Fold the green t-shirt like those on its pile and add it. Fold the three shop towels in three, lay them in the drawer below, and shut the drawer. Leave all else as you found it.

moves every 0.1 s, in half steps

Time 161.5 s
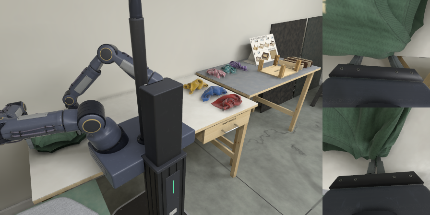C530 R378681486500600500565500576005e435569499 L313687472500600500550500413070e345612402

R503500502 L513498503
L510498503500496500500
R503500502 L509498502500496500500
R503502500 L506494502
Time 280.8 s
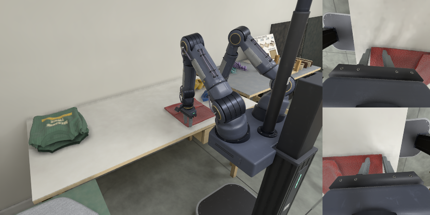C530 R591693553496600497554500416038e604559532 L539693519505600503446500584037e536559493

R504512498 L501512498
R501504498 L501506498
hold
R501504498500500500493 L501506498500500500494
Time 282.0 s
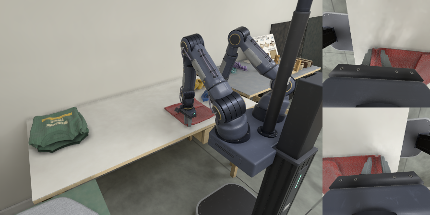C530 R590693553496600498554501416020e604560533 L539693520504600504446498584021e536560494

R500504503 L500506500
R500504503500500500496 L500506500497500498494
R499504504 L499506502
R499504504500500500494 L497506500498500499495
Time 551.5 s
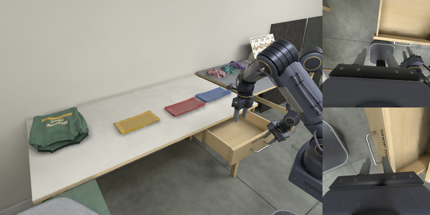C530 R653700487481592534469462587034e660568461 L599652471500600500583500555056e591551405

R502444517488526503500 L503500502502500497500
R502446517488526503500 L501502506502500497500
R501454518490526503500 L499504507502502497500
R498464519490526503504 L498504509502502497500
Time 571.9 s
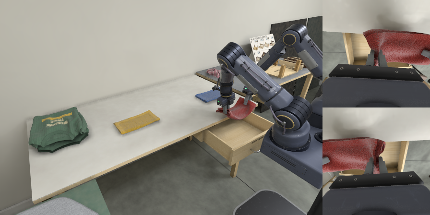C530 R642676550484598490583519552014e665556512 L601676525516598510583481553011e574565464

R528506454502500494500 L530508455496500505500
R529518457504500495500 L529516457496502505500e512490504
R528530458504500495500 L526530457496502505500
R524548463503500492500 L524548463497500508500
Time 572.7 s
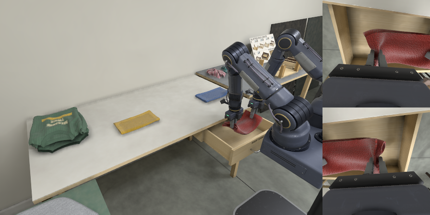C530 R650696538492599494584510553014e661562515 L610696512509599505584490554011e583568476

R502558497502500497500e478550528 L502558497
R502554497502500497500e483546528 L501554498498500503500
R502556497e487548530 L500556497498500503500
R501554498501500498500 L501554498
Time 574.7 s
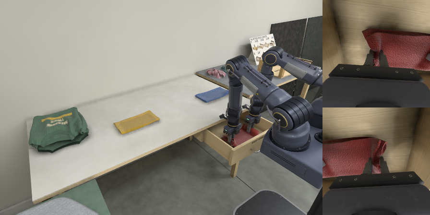C530 R650722537496600497584505553021e654586527 L610722512505600503584495554016e594588495

hold
R501500498500500500510 L501500498500500500512
R503500500 L500500497
R504498501500500500517 L498498496500500500521
R508498503 L494498495
R512498504502500501519 L491498493500502500518
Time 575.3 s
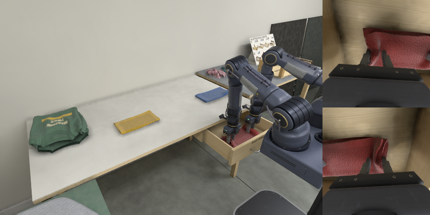C530 R651722538496600497584505553038e655586528 L609722511505600503584495554037e593588494

R512498504 L489498491
R511498506500500500506 L489498491500500500507e485504493
R511498506 L489500491e485504493
R511500506500500500503 L491500493502500501503e491502495
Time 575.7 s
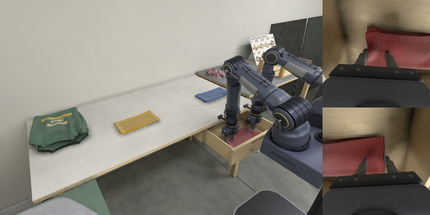C530 R653722539496600497584505553051e657586531 L606722510505600503584495554051e591588493

R510498503 L494498495e491502495
R508496503 L497496495e491500495
R504494501 L497492495e494496495
R503490500 L498488496e495492494
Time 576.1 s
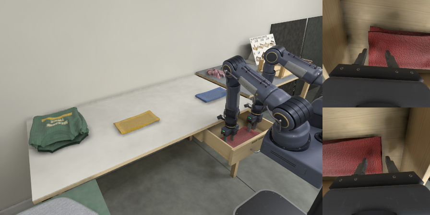C530 R654721540496600497584505553054e659585532 L605721509504600503584495553054e590587492

R501480498 L501480498e495488491
R501472498 L501472498e488482486
R501462498 L501464498e483474479
R501456498 L500458497e484470475
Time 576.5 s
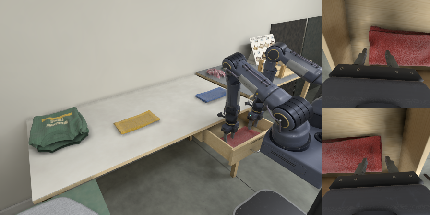C530 R655716540496600497584505553054e659580529 L605716509504600503584495553054e588582489

R501454498 L501452498
R501450498 L501450498
R501450498 L501450498
R501452498499500502500 L501452498500500497500
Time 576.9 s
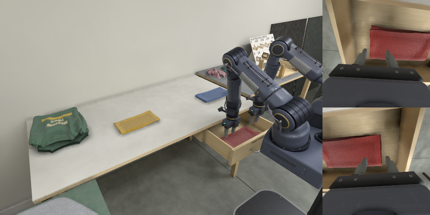C530 R654705540496600497584505553054e659571522 L605706509504600503584495553054e586574483

R501452498498500503500 L503450500501500496500
R501452498496500505500 L503450500502500497500
R500448497496500505500e512464474 L503450500502500497500
R500446497498500503500e512462469 L503446500504500495500
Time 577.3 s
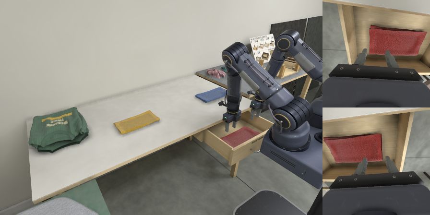C530 R654694540492600495584509553054e663562517 L605695509507600505584492553054e582567474

R498446499499500504500e515464471 L501444498502500494500
R501444498498500506500 L500442500504500495500
R501440498496500505500 L501442498502500497500
R501444498498500503500 L504446498501500496500
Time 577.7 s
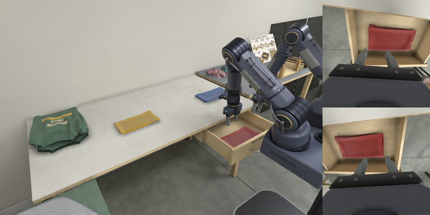C530 R654682540489599493584513553054e668553511 L605682509510599507584487553054e579560464

R501466498 L503464500
R501488498
hold
hold
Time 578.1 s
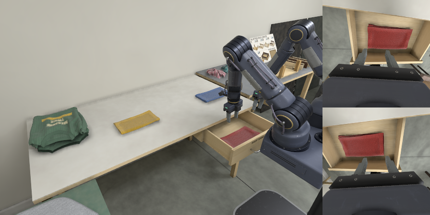C530 R654678540488599493584514553054e669550508 L605678509512599507584486553054e578558460

R488496516 L491496515
R476494534499500502500 L476494534501500498500
R465494549 L465494549
R459492556499500502500e476528514 L460492558501500498500e475532506
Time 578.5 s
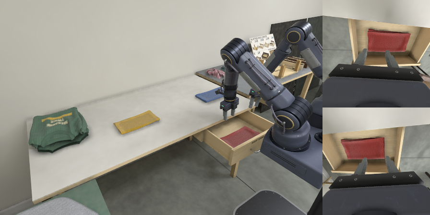C530 R649677547488599492584514553054e667553510 L600677516513599508583485553054e576561461

R454490563498500503500e475532519 L457490565503500500500
R450490567e478536526 L454490568504500498500
R449490569500500503500e481538528 L453488570502500497500
R449490569499500504500e481542531 L450490570
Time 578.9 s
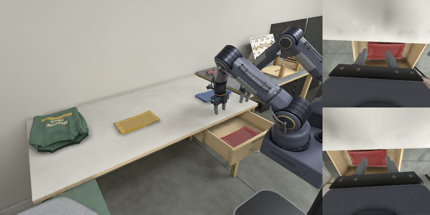C530 R638675561487599491583516553054e662561514 L590675531515599509583483553054e571569464

R454490563 L456490567501500498500
R456490560500500503503 L459490562
R465492549500500503500 L466492550503500500500
R472494539 L475492539
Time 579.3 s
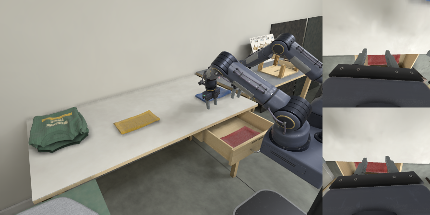C530 R628673574485598490583518553054e659569520 L580673544516598510583482553054e570577470

R484496523 L486494522
hold
hold
hold
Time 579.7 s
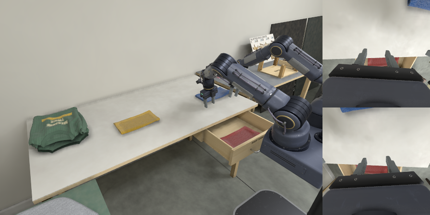C530 R625673577484598490583519553057e659571522 L578673547516598510583481552054e570579471

hold
R501498498
hold
L501500498501500498500
hold
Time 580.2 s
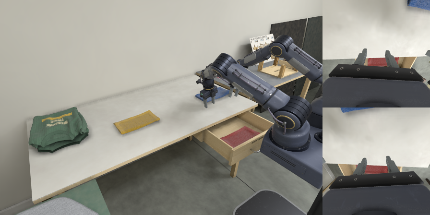C530 R625673577484598490583519553057e659571522 L578673547516598510583481552054e570579471

hold
hold
B506496500
B516489500
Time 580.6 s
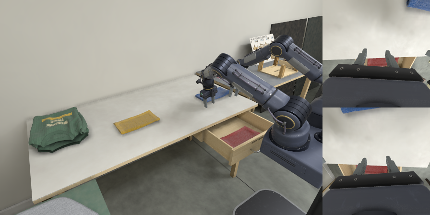C530 R625672578484598490583518553057e659571523 L578673548516598511583480552054e570579472

L502500504 B526482500
B535476500
R502500501499500502500 B543471500
B548468500
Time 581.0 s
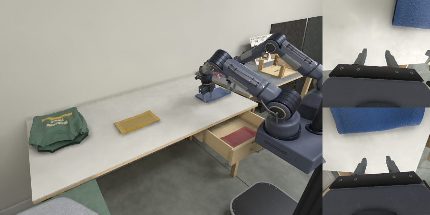C530 R626673599484598490583519553057e660571541 L579673569516598511583480552054e571579490

R502496497 B552465500
B551465500
B548467500
B543471500
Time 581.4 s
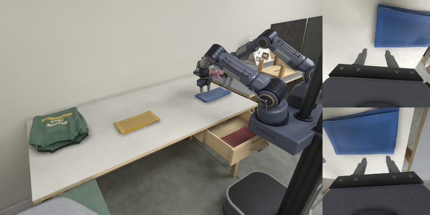C530 R627673626484598489583519553057e661571568 L580673596516598510583481552054e572579516

L502496494 B537475500
B529480500
B518488500
B508495500
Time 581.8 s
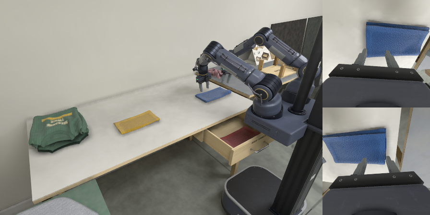C530 R628673639484598489583519553057e661571583 L581673609516598510583481552054e572578532

hold
hold
hold
hold
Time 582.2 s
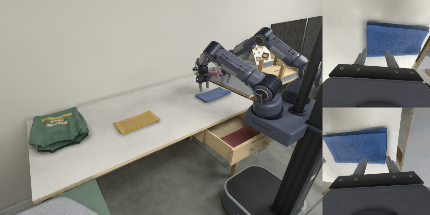C530 R628673638484598490583519553057e661571583 L580673608516598511583481552054e572579532

hold
hold
hold
R501528506500500500496 L498528503
R500558513501500498500 L492558507499500502500
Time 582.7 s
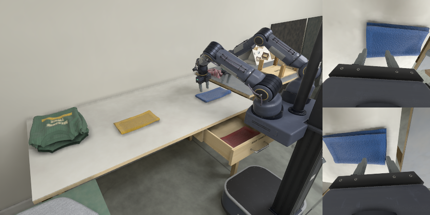C530 R628675639484598490583519553057e661573585 L580675608516598511583481552054e572580533

R501568516 L491568508
R500560513 L492560507
R501548508 L495548503
R502540504 L499540502
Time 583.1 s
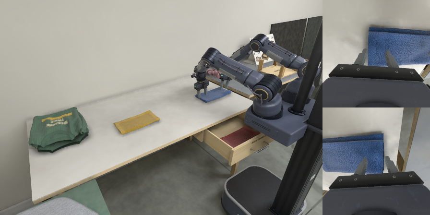C530 R627689642485598490583518553053e659582590 L578689610516598510583481552054e572589537

R500526500 L500526500
R501516498 L501516498499498502500
R501506498 L501506498
hold
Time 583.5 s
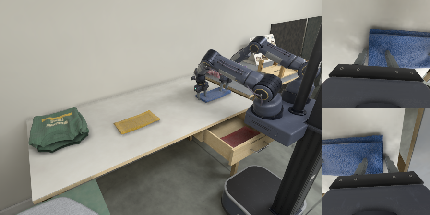C530 R627692642484598490583518553053e659585591 L578692611515598510583482553054e572592539

hold
R501504498500500500494 L502504497500500500493
hold
hold
hold
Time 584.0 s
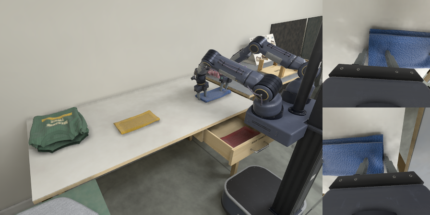C530 R627692642485598490583518553047e659585591 L578692610515598510583483553052e572592539

hold
hold
R501504498500500500490 L504502498501500498490
R500504497499500502490 L506502499502500497490
